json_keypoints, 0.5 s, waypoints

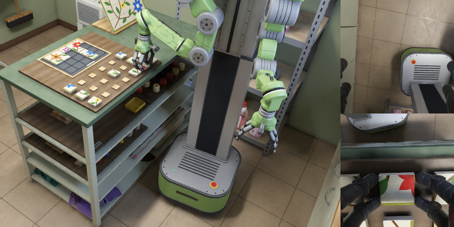R 84 -386 35, -1 0 -100, 99 -17 -1, 48, tips 18 -32 146, 18 32 146, -18 32 146, -18 -32 146. L 369 272 50, 0 0 -100, 0 -100 0, 126, tips 18 74 147, 18 -74 147, -18 -74 147, -18 74 147. Base. Camera 1449 265 1034, -71 -25 -66, -40 91 8
{"right": {"points": [84.9, -385.6, 155.3, 50.5, -379.8, 35.5, 117.7, -391.4, 35.1], "thumb": [18.4, -32.3, 146.2], "index": [18.4, 32.0, 146.4], "middle": [-18.4, 31.9, 146.3], "ring": [-18.4, -32.3, 146.3]}, "left": {"points": [369.6, 271.7, 169.8, 369.5, 198.7, 49.8, 369.5, 344.8, 49.8], "thumb": [18.4, 74.0, 146.6], "index": [18.4, -74.1, 146.5], "middle": [-18.4, -74.1, 146.5], "ring": [-18.4, 74.1, 146.5]}, "base": [0.0, 0.0, 0.000]}

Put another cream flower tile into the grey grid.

{"right": {"points": [85.5, -385.4, 155.9, 61.8, -381.4, 36.1, 107.8, -389.4, 35.8], "thumb": [18.4, -13.5, 141.8], "index": [18.4, 5.6, 139.5], "middle": [-18.4, 5.9, 139.4], "ring": [-18.4, -6.1, 139.4]}, "left": {"points": [369.8, 271.7, 169.8, 369.6, 198.8, 49.7, 369.6, 344.9, 49.9]}, "base": [-0.1, 0.0, 0.000]}
